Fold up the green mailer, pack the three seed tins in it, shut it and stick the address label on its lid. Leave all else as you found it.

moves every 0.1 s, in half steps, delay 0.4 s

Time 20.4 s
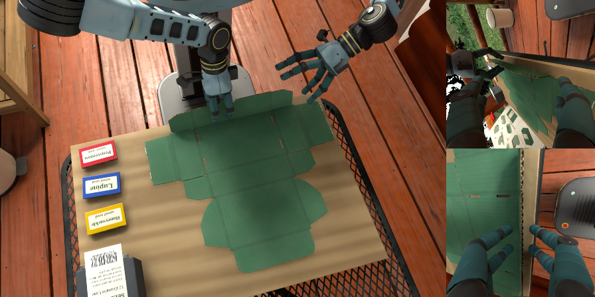C566 R502693362507595470476530592023t519481631i519521631m481520631r481480631e440595355 L550681376424556468561579494112t519566631i519434631m481434631r481566631e617632464

Rt500506500i500495500m500495500r500506500 L499500507
Rt500506500i500495500m500495500r500506500 L497500504
Ri500495500m500495500r500506500
Rt500501500i500498500m500499500
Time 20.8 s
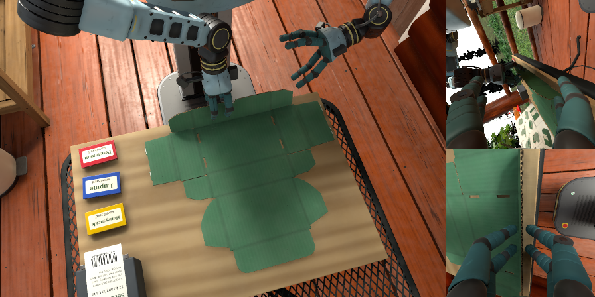C566 R502693362507595470476530592010t519488631i519515631m481515631r481487631e440596356 L549680390409526466535590476112t519566631i519434631m481434631r481566631e611634477

Rt500510494i500486493m500485493r500514492
R496500502t500520488i500471482m500471482r500528481
R495500503t500527480i500461469m500461469r500537468 L496500500
Rt500526482i500462470m500462470r500535470
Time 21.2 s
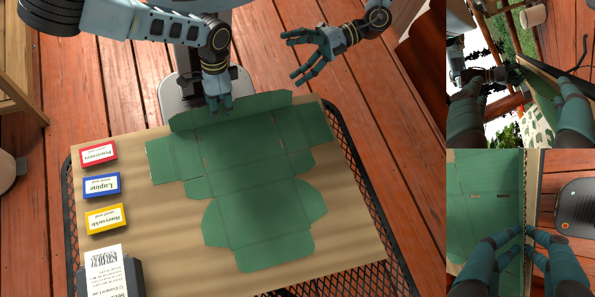C566 R502693362507595470476530592000t519494632i519511631m481510631r481493632e440596356 L549680391409523467532591474112t519566631i519434631m481434631r481566631e611634477

R496500502t500525483r500535471
hold
hold
L480510492e515492476
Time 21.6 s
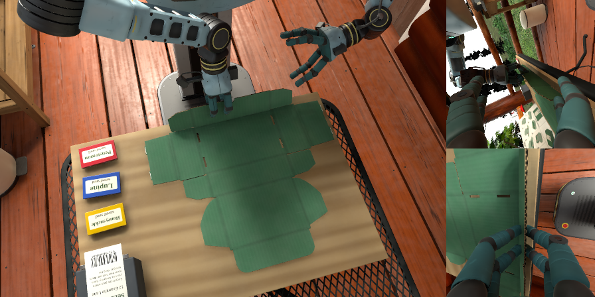C566 R501693362507595470476531592000t519496630i519509631m481509631r481496630e440596356 L549680391408523467532591474112t519566631i519434631m481434631r481566631e611634477

L459522483e530484446
L444532476e539484416
L444532471e537488412
L466514462e526496425
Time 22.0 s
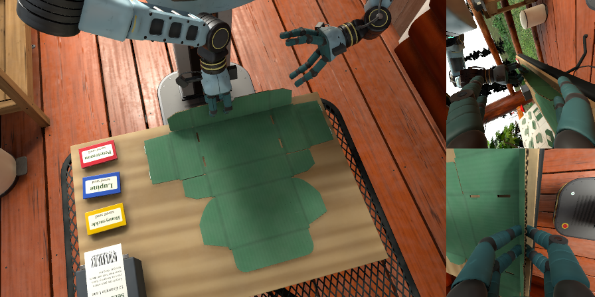C566 R501693362507595470476531592000t519497630i519509631m481509631r481496630e440596356 L549680391409523467532591474112t519566631i519434631m481434631r481566631e611634477

L492492450e517498443
L502476440
L497472436
L493476431
